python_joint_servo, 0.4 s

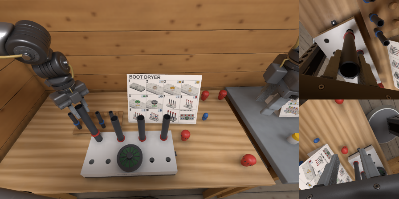R joints 144 39 -118 126 -73 37 91, 410 -269 426, 1 0 -100, -99 14 -1, 40. L joints 126 51 -127 125 -67 20 41, 414 331 275, -8 -11 -99, 87 -48 -2, 31. Torso joints 819. Base. Camera 129 11 696, 68 10 -73, 14 -99 0
right.servo_j([2.515, 0.672, -2.062, 2.190, -1.270, 0.654, 1.581])
right.gripper.move(0.040)
left.servo_j([2.205, 0.896, -2.222, 2.179, -1.166, 0.354, 0.713])
left.gripper.move(0.031)
torso.move(0.819)
base.move(0.000, 0.000, 0.000)

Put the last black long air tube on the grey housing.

right.servo_j([2.516, 0.673, -2.062, 2.191, -1.270, 0.654, 1.581])
left.servo_j([2.189, 0.897, -2.224, 2.176, -1.161, 0.339, 0.709])
left.gripper.move(0.000)
